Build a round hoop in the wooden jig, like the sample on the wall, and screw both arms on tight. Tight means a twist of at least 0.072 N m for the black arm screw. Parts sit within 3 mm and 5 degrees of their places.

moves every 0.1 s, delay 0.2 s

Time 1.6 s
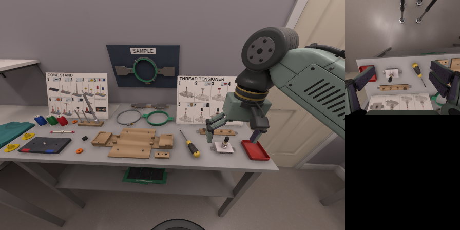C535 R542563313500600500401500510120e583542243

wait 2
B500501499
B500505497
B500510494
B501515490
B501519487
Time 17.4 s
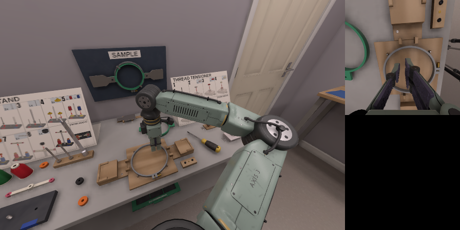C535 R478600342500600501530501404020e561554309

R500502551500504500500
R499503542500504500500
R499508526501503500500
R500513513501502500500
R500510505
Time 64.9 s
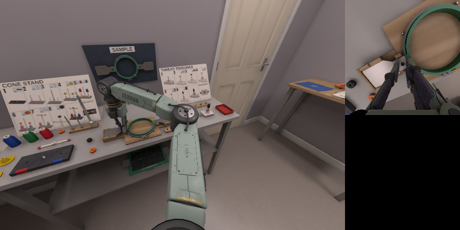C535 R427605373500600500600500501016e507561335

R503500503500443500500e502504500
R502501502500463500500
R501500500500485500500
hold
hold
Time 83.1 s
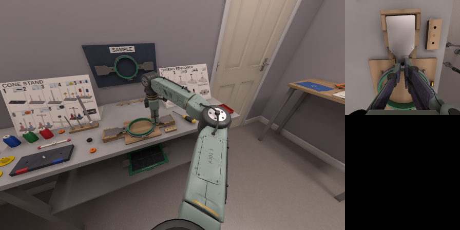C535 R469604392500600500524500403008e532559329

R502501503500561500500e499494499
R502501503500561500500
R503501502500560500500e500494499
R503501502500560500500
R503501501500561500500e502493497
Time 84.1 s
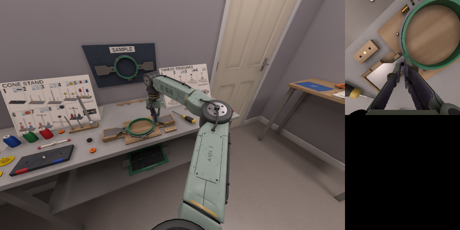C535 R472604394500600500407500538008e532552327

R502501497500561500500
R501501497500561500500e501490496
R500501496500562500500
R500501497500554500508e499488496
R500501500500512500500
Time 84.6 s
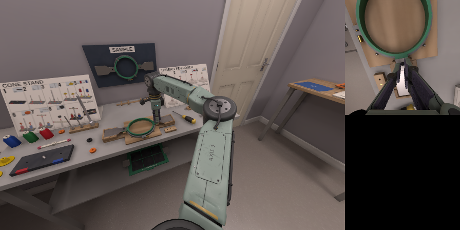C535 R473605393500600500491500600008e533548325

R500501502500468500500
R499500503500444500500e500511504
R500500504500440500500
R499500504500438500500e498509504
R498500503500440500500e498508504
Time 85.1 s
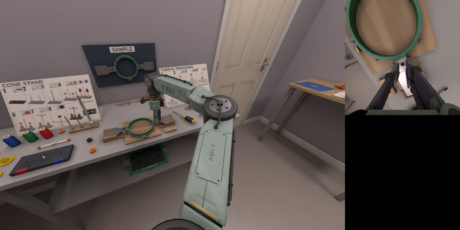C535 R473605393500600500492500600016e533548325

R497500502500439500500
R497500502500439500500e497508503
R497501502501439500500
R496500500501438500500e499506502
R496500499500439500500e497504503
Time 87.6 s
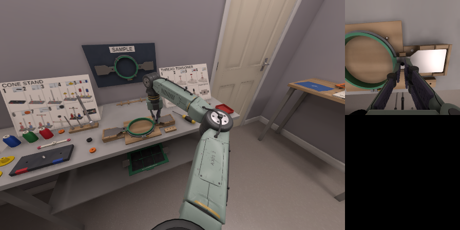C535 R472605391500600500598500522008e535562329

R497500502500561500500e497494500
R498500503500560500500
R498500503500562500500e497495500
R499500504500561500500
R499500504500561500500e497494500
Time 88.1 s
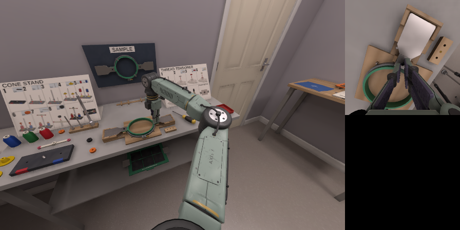C535 R470605391500600500564500423008e533560329

R500500503500561500500e498495500
R501500503500561500500
R502500503500561500500e500496499
R503500502500560500500
R503500502500561500500e501494498
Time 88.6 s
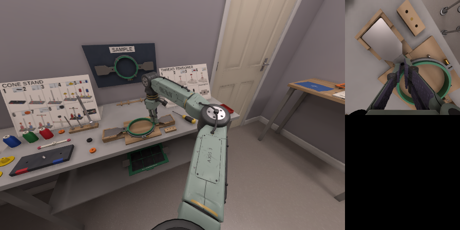C535 R470605394500600500450500413008e532557329

R503500501500562500500
R503500501500562500500e501491497
R504500500500561500500
R504500499500561500500e502491497
R503500498499562500500e502490496
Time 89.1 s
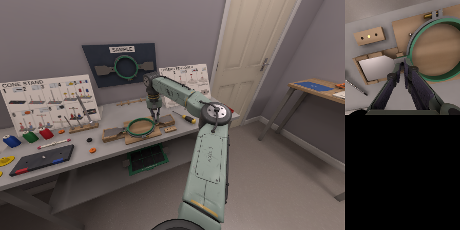C535 R471605394500600500400500495008e532554328

R503500497499562500500
R502500497500561500500
R501500497500561500500e502491496
R501500497500562500500
R500500497499561500500e500489495
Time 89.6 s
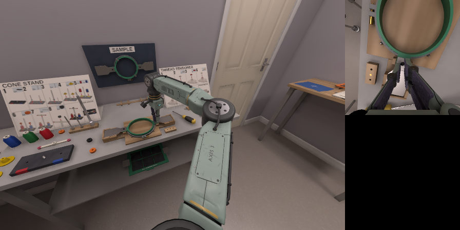C535 R473605393500600501460500591008e533549326

R500500497500557501500
R499500498500537500500
R500500499500514500500
hold
hold
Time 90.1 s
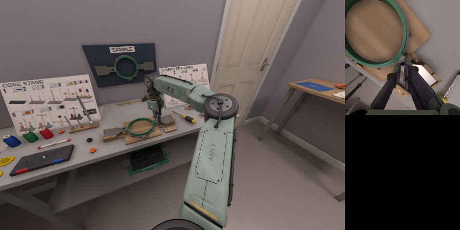C535 R473605392500600500543500590008e533546325

R500500502500475500508e500503501
R500500503500451500500
R500500504500440500500e500509503
R500500504500439500500e499509503
R499501504500439500500e498510504
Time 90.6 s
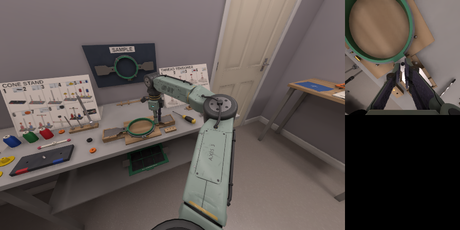C535 R473605392500600500513500599014e533547325

R498501503500439500500e498509504
R497501502500440500500
R496501502500440500500e497509504
R496501502500439500500e497507503
R496501501500439500500e497506503
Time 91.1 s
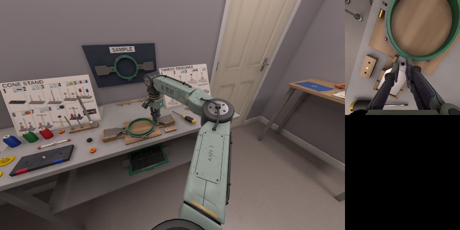C535 R472605394500600500418500557016e533552327

R497501499500438500500e500508502
R497501499500439500500
R497501498500439500500e501507501
R497501498500439500500
R498501497500438500500e502505500
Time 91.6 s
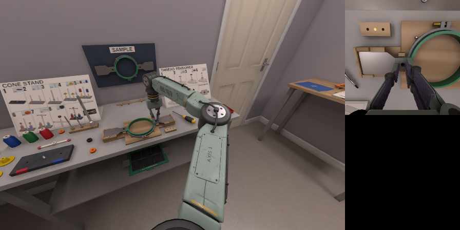C535 R470605394500600500412500452016e532556329

R499501497500438500500
R500501496500440500500e503502499
R500501496500440500500e503502499
R502501497500439500500e504504499
R502501497500440500500
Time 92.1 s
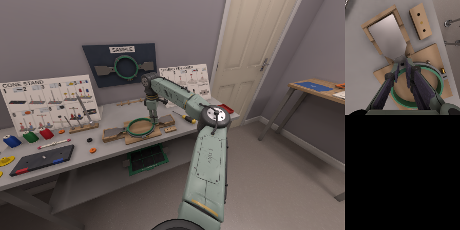C535 R469605392500600500515500401016e532559329

R503501498500439500500e504505499
R503501498500439500500
R503501499500439500500e503503499
R503501500500439500500
R503501501500439500500e502504500
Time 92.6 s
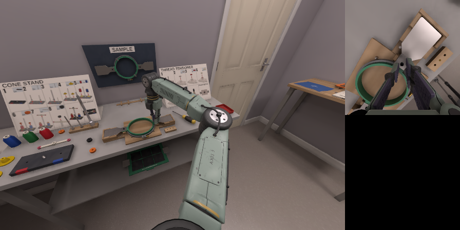C535 R471605391500600500595500468016e534561329

R503501501500447500490
R501501500500488500500
R498501499500533501500e500498500
R497501500500556500500
R496500500500560500500e498496500
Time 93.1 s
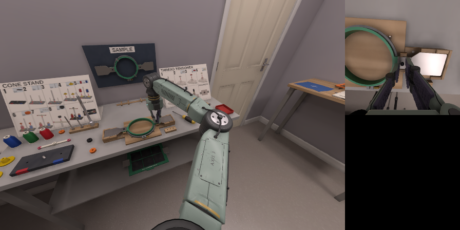C535 R472605391500600500592500538010e535563329

R496500501500560500500e497493500
R497500502500560500500e497494500
R498500503500562500500
R498500503500561500500e497495500
R498500503500562500500
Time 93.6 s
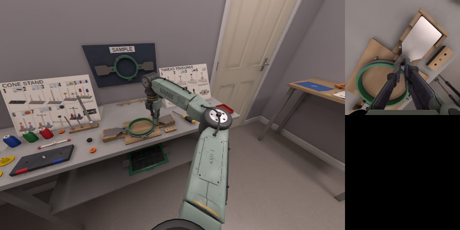C535 R470605391500600500578500438008e533560329

R499500504500561500500e497495500
R500500504500560500500e497494500
R501500503500561500500e499494499
R502500503500560500500
R503500503500562500500e500495499
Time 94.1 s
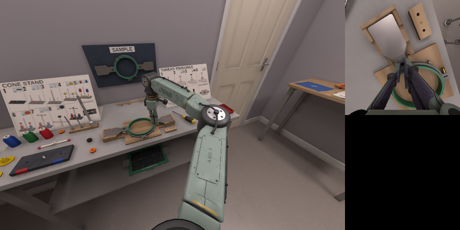C535 R469605393500600500480500402008e532558329

R503500503500562500500
R503500502500561500500e500492498
R504500501500561500500
R504500499500560500500
R504500499500561500500e503493497
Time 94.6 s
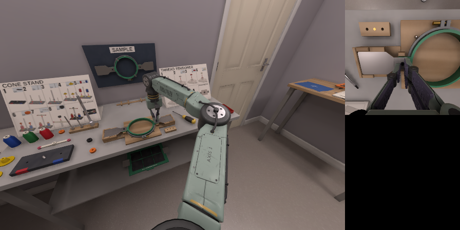C535 R471605394500600500404500474008e531555328

R503500498500560500500e502491497
R502500498500560500500e502491496
R502500497500560500500
R502500497500562500500e502490496
R501500496500561500500
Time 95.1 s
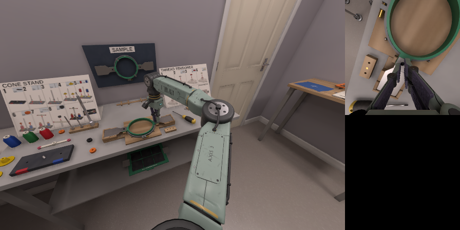C535 R472605394500600500432500573008e533551327

R500500496500562500500e500488496
R499500497500554501508e500489496
R500500500500512500500
R500500502500467500500
R500501503500444500500e500510504
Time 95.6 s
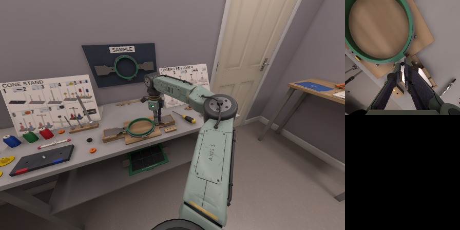C535 R473605392500600500532500595008e533546325

R500501504500439500500
R499501504500439500500e498509504
R498500504500439500500e497508504
R497501503500438500500e497507503
R497501502500440500500
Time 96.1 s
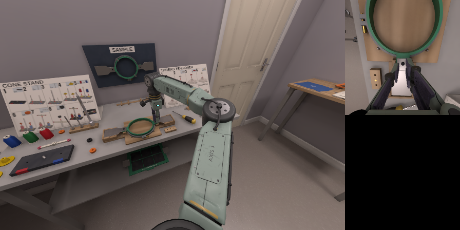C535 R473605394500600500440500580016e533552327

R497501501500440500500
R496501501500439500500e498508503
R496501500500438500500e498505502
R496501499500438500500e499504501
R497501498500439500500e500505501
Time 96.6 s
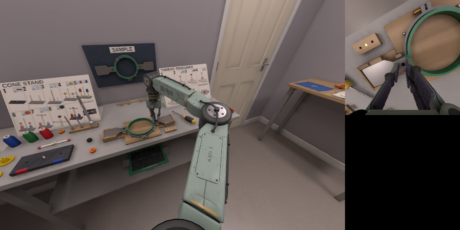C535 R471605394500600500400500495016e532555328

R497501498500440500500
R497501497500439500500e502506500
R498500497500439500500
R500501496500439500500e503504500
R501501496500439500500e504504499
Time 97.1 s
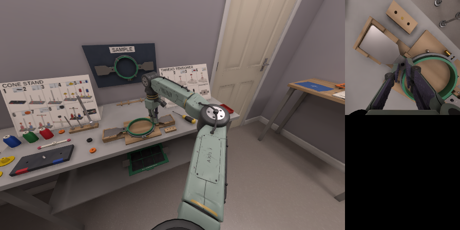C535 R469605393500600500460500408016e531558329

R502501496500439500500e504504499
R502501497500439500500e504505499
R502501498500438500500
R503501499500438500500e503505500
R504501499500439500500
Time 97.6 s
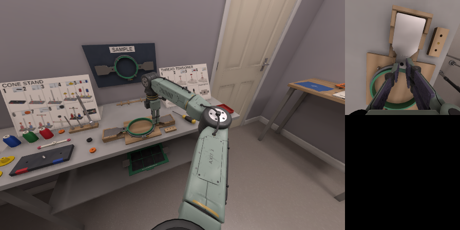C535 R470605391500600500563500423016e533560329

R504501500500438500500e503503499
R503501501500439500500e502502499
R503501501500442500500
R502501501500464500500
R501501501500486500500
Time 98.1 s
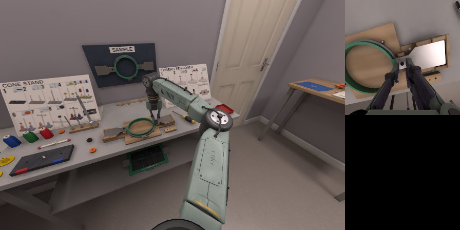C535 R471605391500600500597500523016e534562329

hold
R500501500
R500501500500505500492
R499501499500525500500e501497499
R497501499500547500491
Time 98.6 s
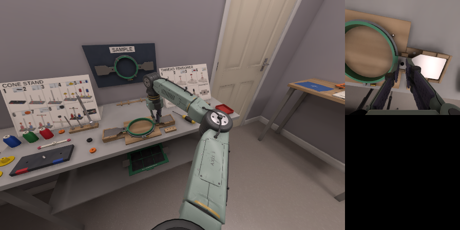C535 R472605391500600500585500553016e535563329

R496501499500559500500e498495500
R496500500500560500500e498496500
R497500501500560500500e498496500
R497500502500561500500
R497500503500561500500e497496500
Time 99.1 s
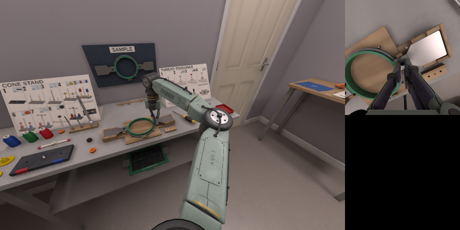C535 R471605391500600500595500467008e534561329

R498500503500561500500
R499500503500561500500e497494500
R499500504500561500500
R500500504500562500500e497494500
R501500504500561500500e499494499
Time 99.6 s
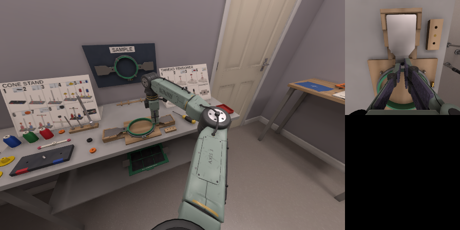C535 R469605392500600500525500403008e532560329

R502500503500561500500e499493499
R502500503500561500500
R503500502500561500500e501495498
R503500501500562500500
R504500500500561500500e502493498
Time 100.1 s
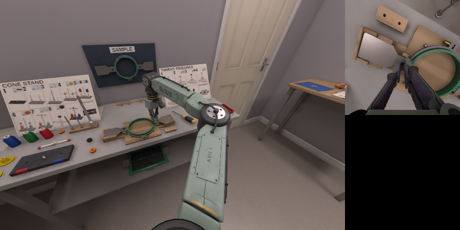C535 R470605394500600500425500434008e531557329

R504500500500560500500e502492497
R504500499500560500500e502492497
R503500499500561500500e502493497
R503500498500561500500
R502500497500560500500e502492497
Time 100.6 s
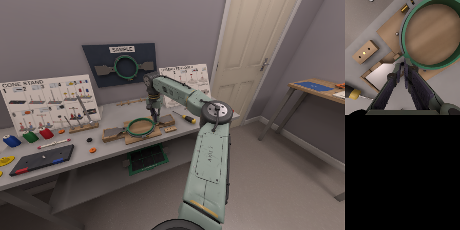C535 R472605394500600500407500538008e532553328

R501500497500560500500
R501500497500561500500e501489496
R500500496500560500500
R500500497500552500508e500490496
R500500499500513501500
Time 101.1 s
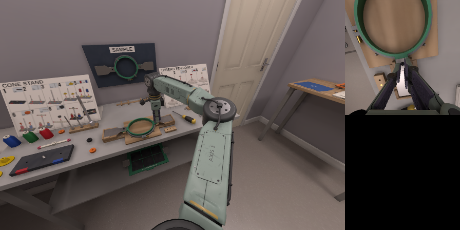C535 R473605393500600500493500600008e533549326

R500500502500468500500
R500500504500445500500e499509504
R499501504500440500500e498508504
R499501503500439500500e498508504
R498501503500440500500
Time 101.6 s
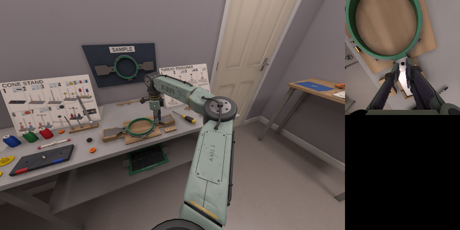C535 R473605393500600500481500598016e533550326

R497501503500439500500e497509504
R497501503500441500500
R497501502501440500500e498506503
R497501501501441500500
R496501500500440500500e498505502
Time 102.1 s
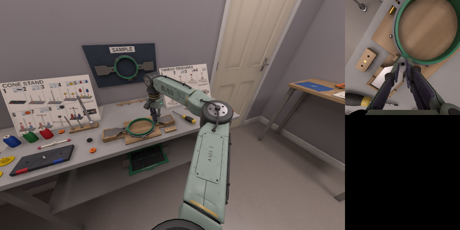C535 R472605394500600500408500539016e532554328

R496501499500440500500e498505502
R497501498500440500500e500505501
R497500497500440500500
R498500497500441500500e501506501
R499501497500441500500
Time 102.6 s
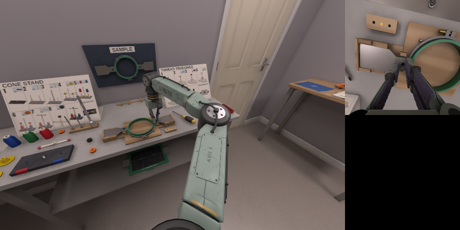C535 R470605394500600500430500429016e532558329

R499500497500441500500e502505500
R500500497500439500500e503503499
R501501497500440500500
R502501497500441500500e504504499
R502500497500440500500
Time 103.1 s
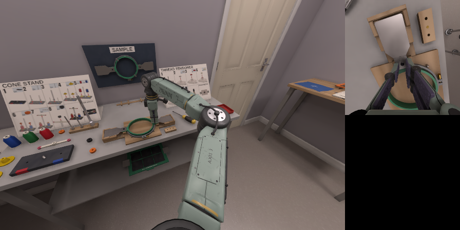C535 R469605392500600500520500402016e532559329

R503501498500440500500e504504499
R503501498500440500500
R503501499500448500491e503503499
R500501500500489500500
R498501501500532500500e499498500
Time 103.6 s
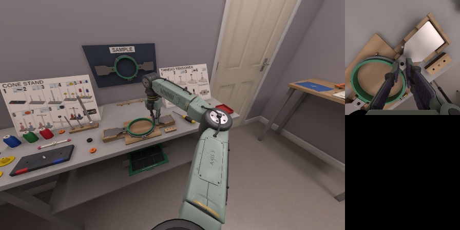C535 R471605391500600500598500481016e534562329

R497501502500555500500e498496500
R497500502500560500500
R498500503500559500500e497495500
R498500503500560500497
R499500503500561500500e497494500
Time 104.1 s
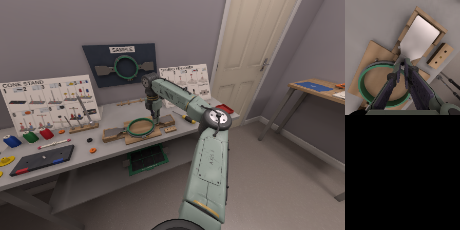C535 R470605391500600500567500425008e533561329

R499500504500561500500
R500500504500559500500e497494500
R501500503500559500500e499494499
R502500503500560500500
R503500503500561500500e500496499
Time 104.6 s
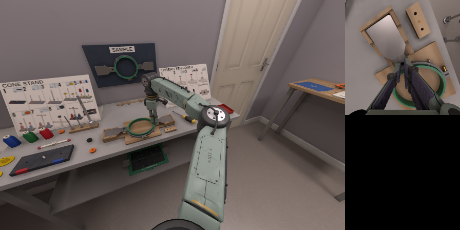C535 R469605393500600500476500403008e532559329

R503500502500560500500
R503500501500561500500e501493498
R503500500500560500500
R504500500500560500500e502492497
R504500499500559500500e503493497
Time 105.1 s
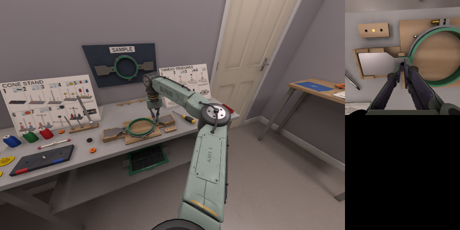C535 R471605394500600500403500477007e532556329

R503500498500561500500e502491497
R503500498499561500500
R502500497499556500500e501492497
R501500498500536500500
hold
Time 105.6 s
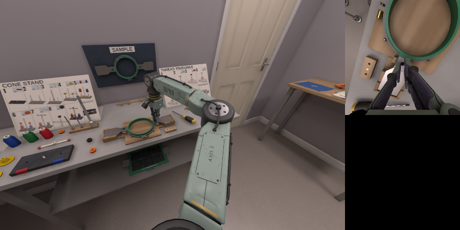C535 R472605394500600500434500575008e533552327

hold
hold
R500500499500524500500
R500500497500548500500e501493497
R500500497500559500500
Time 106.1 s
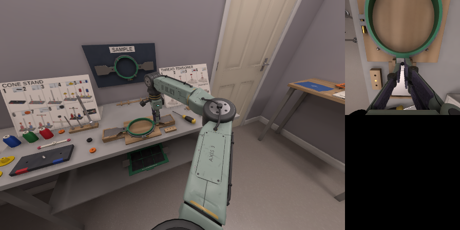C535 R473605393500600500461500592007e534551326

R499500497500556500508e499489497
R498500498500537500500
R497501499500514500500
hold
hold
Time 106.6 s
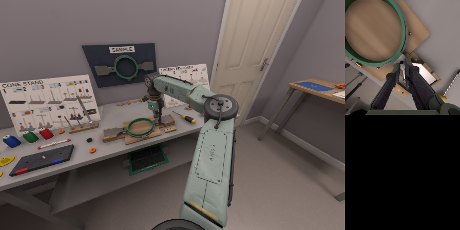C535 R473605392500600500543500590014e534547325

R500501500
hold
hold
R501488500500499500528
R504477501500494500500
R516478502500477497500e502492496
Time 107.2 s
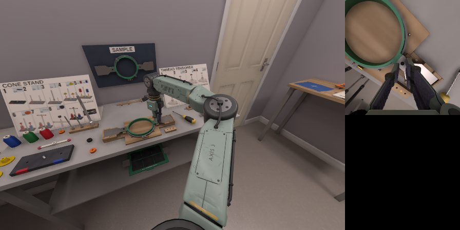C535 R473605392500600500545500590016e534547325

R528491503500459495500e508496495
R535499504500450493500
R537500505500446493500
R536500505501446493500e522503489
R535501505503446494500e527502485
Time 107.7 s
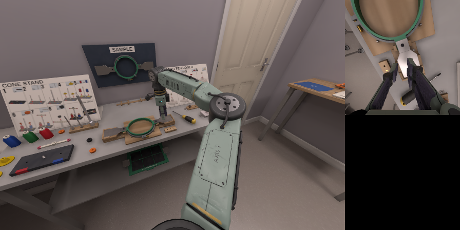C535 R485598393507600503486498599026e537544322

R536501505505446495500e532504481
R535501505505446496500e534508479
R536501505506445496500e536512477
R535501505506445497500e535516476
R534501505507446499500e533522477
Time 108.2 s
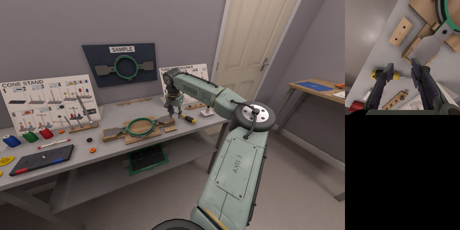C535 R503598396506598518410498543043e552547314

R534501505507446501500e529525479
R533501505507448501500e523526483
R532503504506451501500e516525488
R526508503504464501500
R520513502503478501500
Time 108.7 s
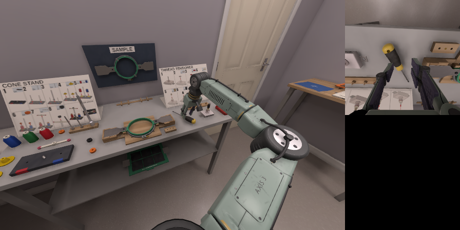C535 R521599399483595527413499450043e568559303

R511510501501490500500
hold
R499500500500499500500
hold
hold
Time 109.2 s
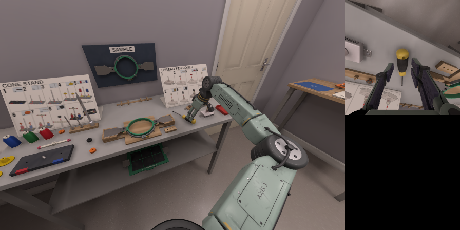C535 R528602399475594523431500428044e571566301

R498509502500501500500
R496517505
R495521506500501499500
R496517505
R497510502
